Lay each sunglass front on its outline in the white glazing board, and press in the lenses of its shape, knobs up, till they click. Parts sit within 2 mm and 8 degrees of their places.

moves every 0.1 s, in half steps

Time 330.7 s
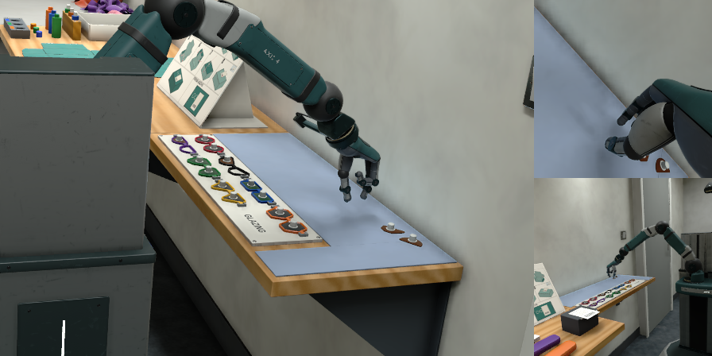C519 R563650676503600501587497549012t515527625i515566625m507543574e468560620

R534500509502504501500
R515500502
hold
hold
hold
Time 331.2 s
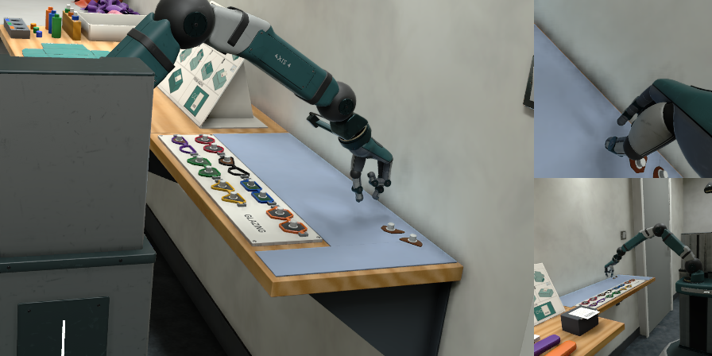C519 R567651677503600502588497547012t515527625i515566625m507543574e471562621

B499500500
B490500500
R500500500 B475500500
B461500500
B454500500
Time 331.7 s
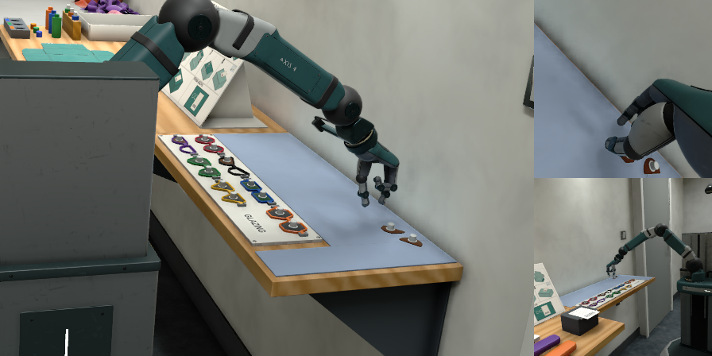C519 R571651668503600502588497547012t515527625i515566625m507543574e475562613

B456500500
B467500500
B484500500
hold
hold
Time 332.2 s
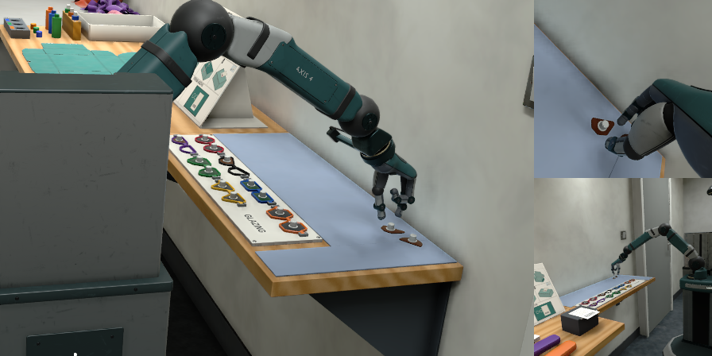C519 R576651655503600502588497547012t515527625i515566625m507543574e480562600

hold
hold
hold
hold
hold
R502500504
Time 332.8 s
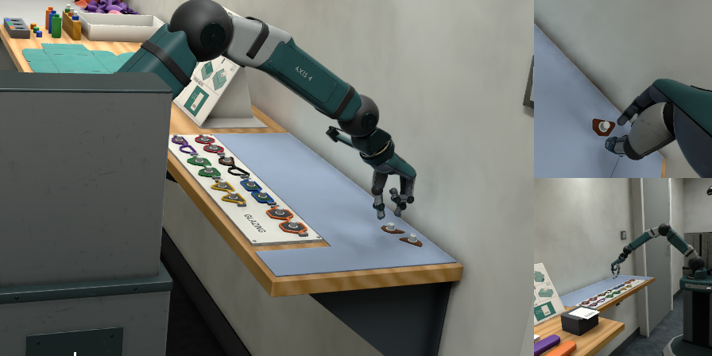C519 R576651656503600502588497547012t515527625i515566625m507543574e480562600

R506502510
R509508517500498500500
R511514521
R509518517501498498500
R506522510
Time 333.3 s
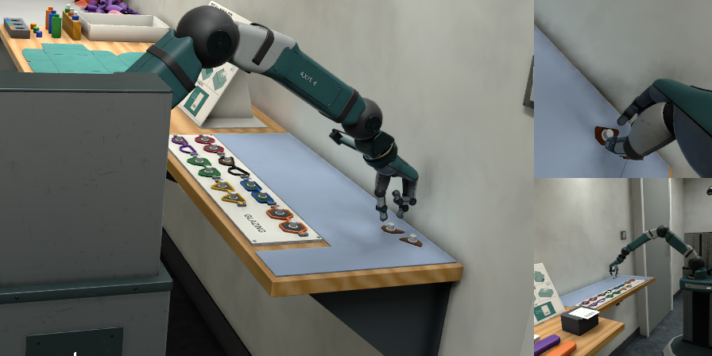C519 R578653659503600502587496548012t515527625i515566625m507543574e483565602

R502520504
R500518500
R500512500
R500506500
hold
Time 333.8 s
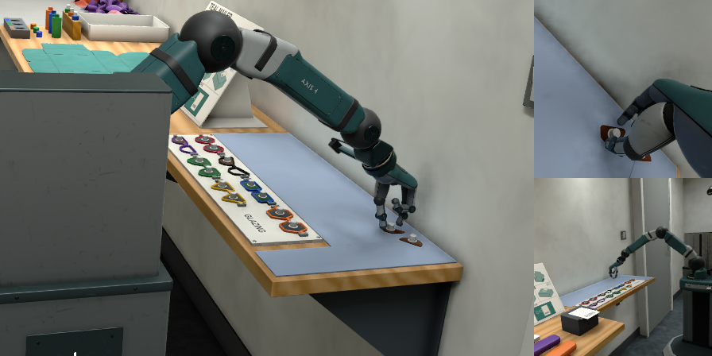C519 R578657660504600502587496549012t515527625i515566625m507543574e484567603

hold
Rt500506500i501495500
hold
R500500500
Rt500505500i500495500
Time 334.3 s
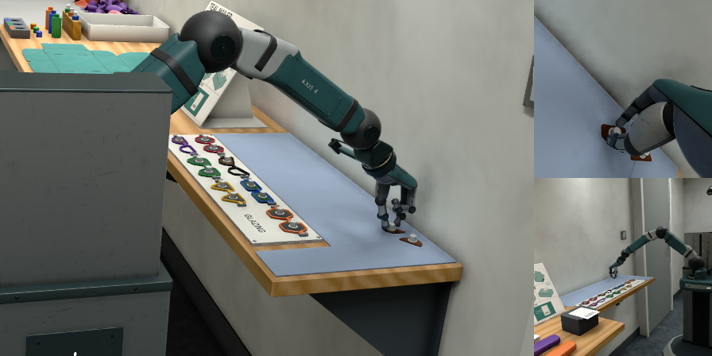C519 R578657660504600502587496549004t516533625i516561625m507543574e484567603

Rt500505500
Rt499505500i500495500
Rt500503499i501497499
Rt500506497i501494497m500500498
Rm500500497
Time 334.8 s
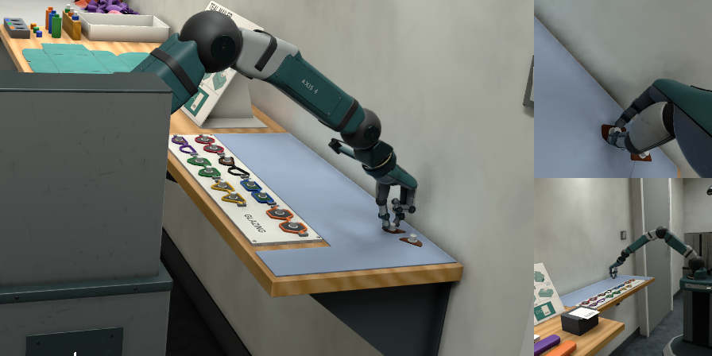C519 R578657660504600502587496549001t515535624i516559625m507543573e484567603

R500494500t501509498i501492498
R498484499m500500497
R497470498m500500497
R495462492i501491498m500500497
R485470479500502500500m500500497
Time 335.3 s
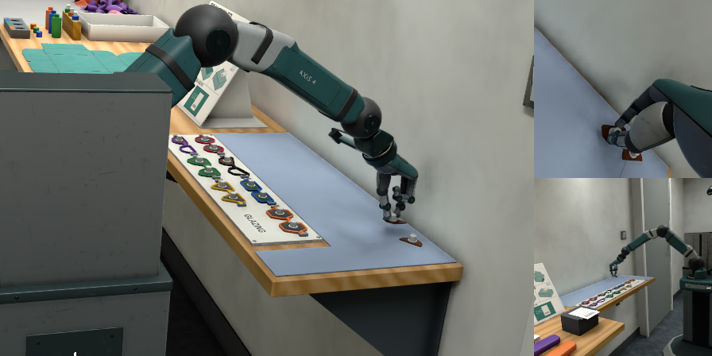C519 R578651659504600502587496548001t515536625i516559626m507543568e482565602

R473482463500504500500m500500497
R458492445500506500500t501509497m500500497
R449496430500506500500
R443498420499508502500m500501498
R441500416499508502500
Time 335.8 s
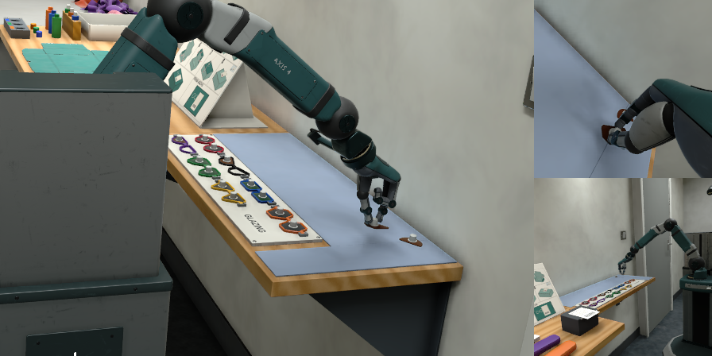C519 R565649642504600502590495543001t515536625i516559626m507544565e471554593

R441500416499510502500
R441500416500510500500
R441500416500510500500
R440500417499512502500
R449500425499510502500
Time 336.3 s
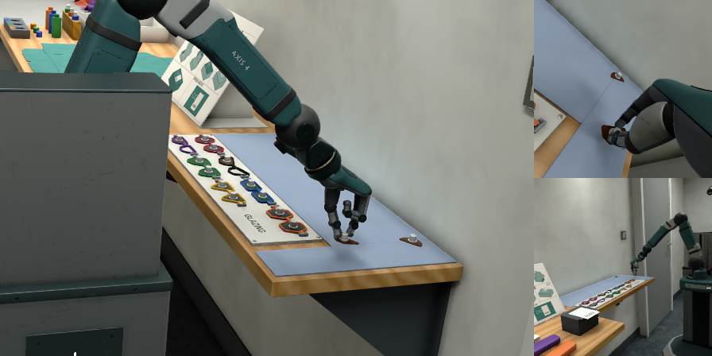C519 R549649620505600502594495534001t515536625i516559626m507545564e456546583

R456500437499510502500
R471500455
R482500471499504502500
R492500486
R499500495
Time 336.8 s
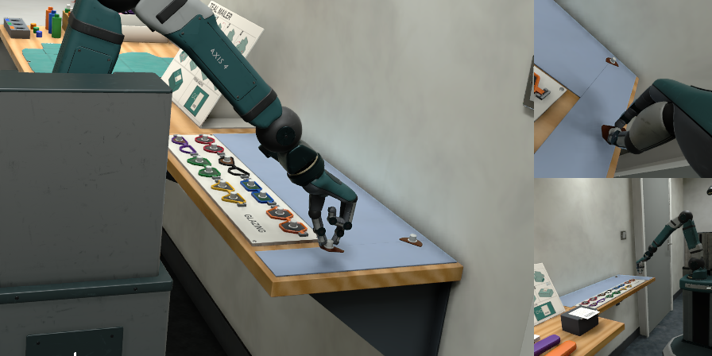C519 R543649612504600501595496530001t515536625i516559626m507545564e449543579

hold
hold
R500500500500500500500
B504500500
B511500500
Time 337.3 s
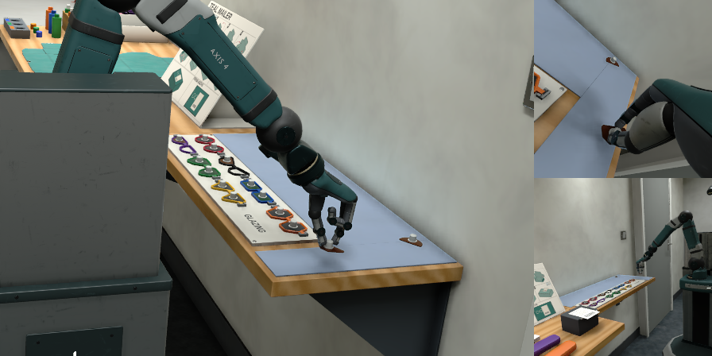C519 R543650613504600501595496530001t515536625i516559626m507545564e449543579

B520500500
B528500500
B535500500
B542500500
B548500501
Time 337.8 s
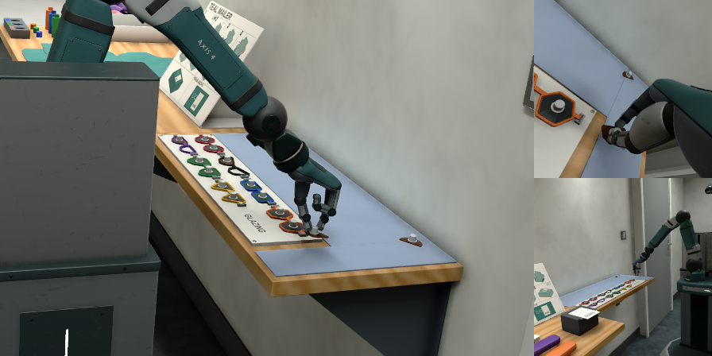C519 R536650629504600501595496530001t515536625i516559626m507545564e443543594

B555500501
B560500501
B564500500
B567500500
B570500500
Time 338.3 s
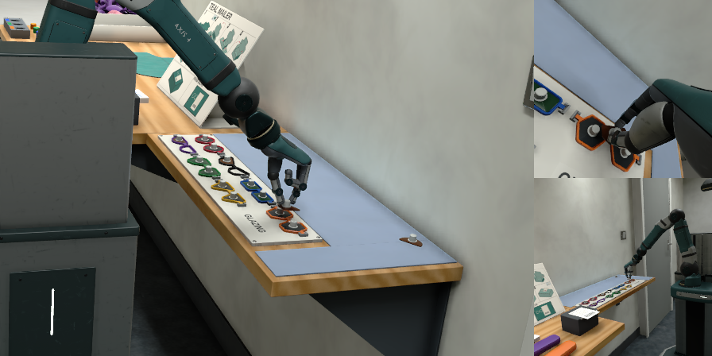C519 R524650661504600501595496530001t515536625i516559626m507545564e431543624

B572500501
B573500501
B573500501
B571500501
B569500500
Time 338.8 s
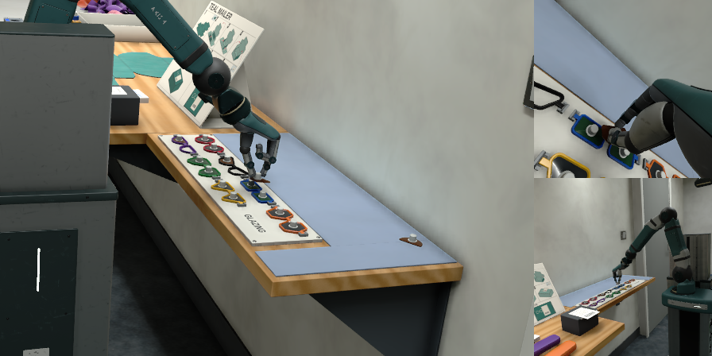C519 R509650697504600501595496530001t515536625i516559626m507545564e416543660

Rt502508498 B566500500
B563500500
B558500501
B553500501
B546500501
